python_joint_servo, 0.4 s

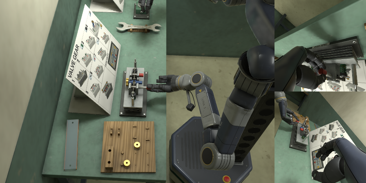R joints 77 55 -54 86 101 -98 -64, 431 -331 223, 12 27 -96, 37 88 29, 32, tips 15 24 124, 24 70 125, 6 70 125, -10 40 66, -21 39 59. L joints 60 37 -132 120 -23 -66 -75, 405 37 105, 100 -2 -7, 7 50 86, 6, tips 14 -36 124, 24 -59 126, 6 -56 125, -10 -43 56, -22 -42 51. Torso joints 666. Base. Camera 417 814 1217, 3 -56 -83, -100 -5 0
right.servo_j([1.343, 0.955, -0.934, 1.502, 1.761, -1.712, -1.109])
right.gripper.move(0.032)
right.move_thumb(0.015, 0.024, 0.124)
right.move_index(0.024, 0.070, 0.125)
right.move_middle(0.006, 0.070, 0.125)
right.move_ring(-0.010, 0.040, 0.066)
right.move_little(-0.021, 0.039, 0.059)
left.servo_j([1.042, 0.638, -2.304, 2.090, -0.393, -1.148, -1.311])
left.gripper.move(0.006)
left.move_thumb(0.014, -0.036, 0.124)
left.move_index(0.024, -0.059, 0.126)
left.move_middle(0.006, -0.056, 0.125)
left.move_ring(-0.010, -0.043, 0.056)
left.move_little(-0.022, -0.042, 0.051)
torso.move(0.666)
base.move(0.000, 0.000, 0.000)

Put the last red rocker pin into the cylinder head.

right.move_thumb(0.015, 0.023, 0.125)
left.servo_j([1.039, 0.640, -2.296, 2.087, -0.389, -1.144, -1.315])
left.gripper.move(0.000)
left.move_thumb(0.015, -0.052, 0.119)
left.move_index(0.022, -0.048, 0.122)
left.move_middle(0.006, -0.051, 0.123)
left.move_little(-0.021, -0.041, 0.051)
